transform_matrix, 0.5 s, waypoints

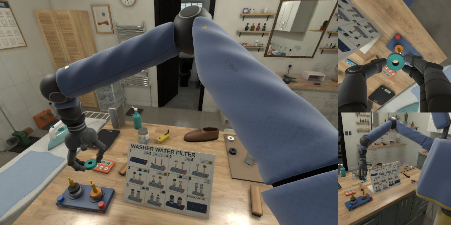R 679 188 262, -1 0 -100, -27 96 0, 39, tips 0 -31 176, 15 30 178, -15 31 178. Base. Camera 145 -24 787, 83 -22 -51, -25 -97 0
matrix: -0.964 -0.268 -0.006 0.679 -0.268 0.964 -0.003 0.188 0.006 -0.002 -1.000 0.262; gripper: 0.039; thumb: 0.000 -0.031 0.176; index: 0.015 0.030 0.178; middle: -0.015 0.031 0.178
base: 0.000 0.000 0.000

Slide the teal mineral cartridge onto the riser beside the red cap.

matrix: -0.963 -0.268 -0.001 0.674 -0.268 0.963 0.005 0.210 0.000 0.005 -1.000 0.190; gripper: 0.024; thumb: 0.000 -0.021 0.173; index: 0.015 0.022 0.176; middle: -0.015 0.023 0.176
